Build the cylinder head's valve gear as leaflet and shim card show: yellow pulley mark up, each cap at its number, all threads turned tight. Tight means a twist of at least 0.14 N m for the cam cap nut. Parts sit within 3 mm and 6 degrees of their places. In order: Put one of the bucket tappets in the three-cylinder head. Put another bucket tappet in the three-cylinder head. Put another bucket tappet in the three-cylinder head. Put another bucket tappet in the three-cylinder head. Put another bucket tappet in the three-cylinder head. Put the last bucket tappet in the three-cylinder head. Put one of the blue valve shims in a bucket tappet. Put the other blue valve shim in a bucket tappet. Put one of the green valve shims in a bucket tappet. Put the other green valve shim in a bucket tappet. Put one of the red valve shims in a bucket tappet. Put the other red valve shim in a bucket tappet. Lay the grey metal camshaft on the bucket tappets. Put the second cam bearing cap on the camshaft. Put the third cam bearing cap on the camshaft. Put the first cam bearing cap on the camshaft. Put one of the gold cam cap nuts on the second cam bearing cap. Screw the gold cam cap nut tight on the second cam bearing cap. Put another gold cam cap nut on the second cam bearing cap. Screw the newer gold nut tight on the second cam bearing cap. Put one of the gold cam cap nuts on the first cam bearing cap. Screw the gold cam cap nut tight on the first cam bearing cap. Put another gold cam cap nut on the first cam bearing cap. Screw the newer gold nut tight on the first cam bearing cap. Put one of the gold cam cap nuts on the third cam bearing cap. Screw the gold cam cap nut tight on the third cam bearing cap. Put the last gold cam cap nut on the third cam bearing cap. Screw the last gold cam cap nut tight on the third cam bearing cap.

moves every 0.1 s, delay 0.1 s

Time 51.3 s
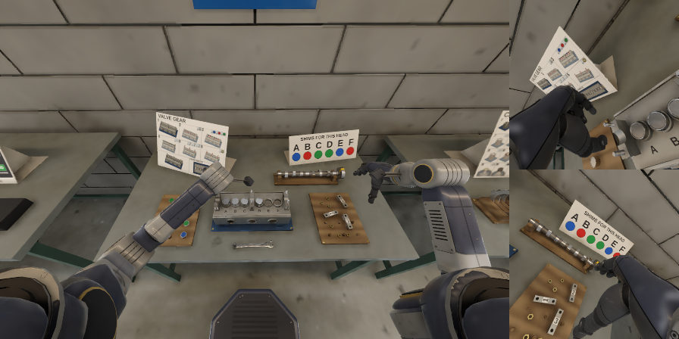C549 R597624339500600500499500600096t515488623i521606624m504606625r487607622l472604602e607611246 L457641348473596498511501401026t515481624i515425626m506457574r490460566l479461560e418619278 E500549

L448518505501497492500e487510461
L448520505501497492500e491509464
L449521505501497492500e494507469
L449522505501498492500e495504475
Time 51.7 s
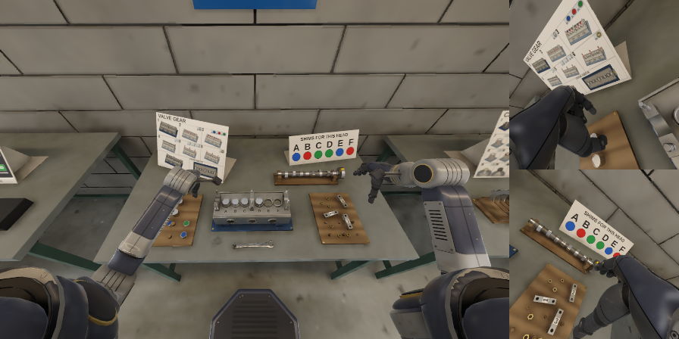C549 R597624339500600500499500600096t515488623i521606624m504606625r487607622l472604602e607611246 L435649351485599498515501401026t515481624i515425626m506457574r490460566l479461560e412623261 E500549

L450522505501498492500e495501480
L453522504501497492500e494499486
L462523503501498494500e496499491
L474524502501498496500e499501494
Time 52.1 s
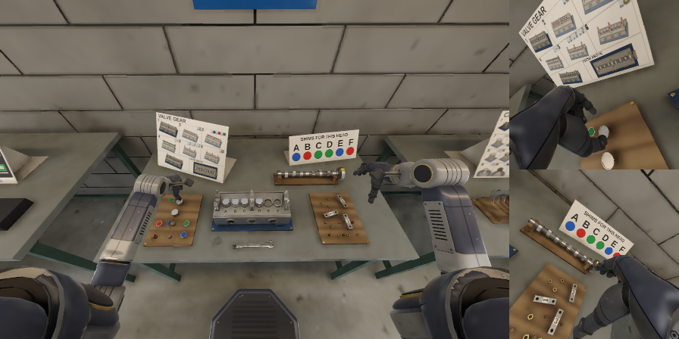C549 R597624339500600500499500600096t515488623i521606624m504606625r487607622l472604602e607611246 L415660353497600499518499402026t515481624i515425626m506457574r490460566l479461560e410624252 E500549

L487523500501499498500e502502496
L496519499
L499511499
hold
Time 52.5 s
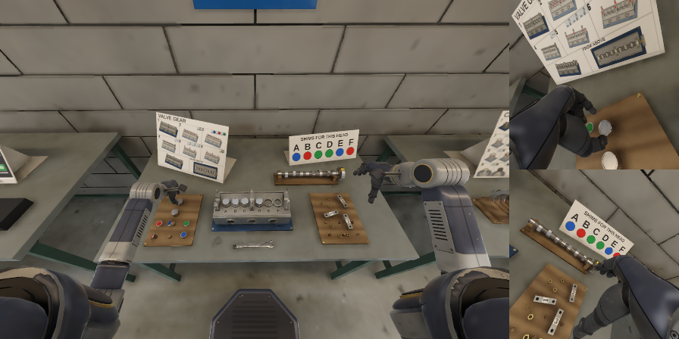C549 R597624339500600500499500600096t515488623i521606624m504606625r487607622l472604602e607611246 L410669354500600500519500402026t515481624i515425626m506457574r490460566l479461560e410625250 E500549

hold
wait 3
L501499499
hold
hold
